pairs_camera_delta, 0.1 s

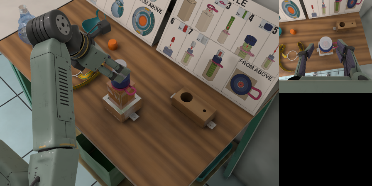R -71 -74 864, 46 22 86, 60 64 -48, 69. Camera 863, 0 -60 -80

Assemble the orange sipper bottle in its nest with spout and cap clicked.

position x=-29 y=-3 z=-41 rotation rx=-0.1 ry=-0.1 rz=+0.1 grip=+11
